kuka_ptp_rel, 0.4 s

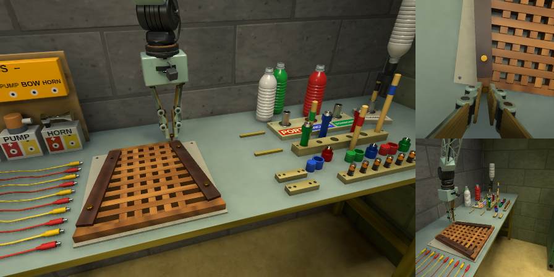R joints 27 62 79 0 38 -28, 856 -426 58, 1 0 -100, -1 100 0, 12. Torso joints 221. Base. Camera 152 -356 429, 84 -23 -50, -27 -96 -2

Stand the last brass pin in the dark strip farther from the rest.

PTP_REL {A1 -0.07, A2 -0.62, A3 -0.17, A4 0.00, A5 0.79, A6 0.07}
GRIP(0.0)
